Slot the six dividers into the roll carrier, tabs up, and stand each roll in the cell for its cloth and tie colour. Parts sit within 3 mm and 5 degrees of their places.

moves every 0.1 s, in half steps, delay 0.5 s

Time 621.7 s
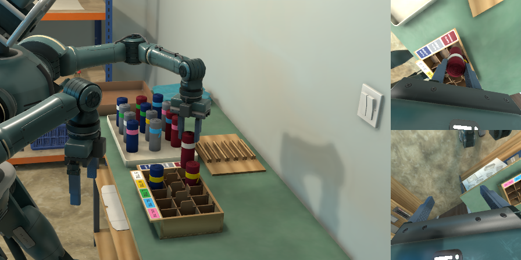C523 R449661536500600500512500599110e396627486 L505689662501600500591499460040e459636721

L500526500
L498512499
L500504500
hold
hold
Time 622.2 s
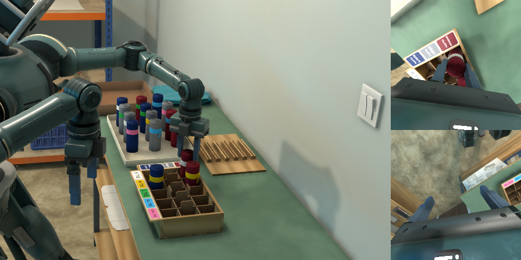C523 R449661536500600500512500599110e396626485 L505703662500600500591500460040e459641721

L500502500501500498514
hold
L500502500500500500500
L500500500
hold
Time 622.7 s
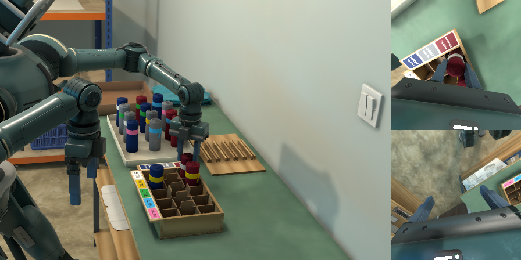C523 R448661536500600500512500599110e396626485 L505704662501600500591499460041e459642721

hold
L500488500
L500472500
L499450504
L494432513
L484436537
